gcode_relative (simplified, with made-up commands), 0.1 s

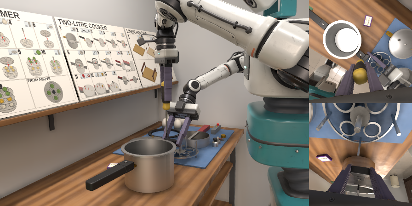R 395 -174 100, 22 67 -71, -95 31 0, 53. L 404 -140 276, 0 0 -100, 49 -87 0, 29. Base. Camera 194 789 412, 26 -95 -16, -97 -26 -3

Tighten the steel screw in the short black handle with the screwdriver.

T1 G91 G1 X0.0 Y0.0 Z0.0 A0.0 B0.0 C0.0 S43.4
T2 G91 G1 X0.4 Y0.2 Z-2.9 A0.0 B0.0 C0.0 S0.2
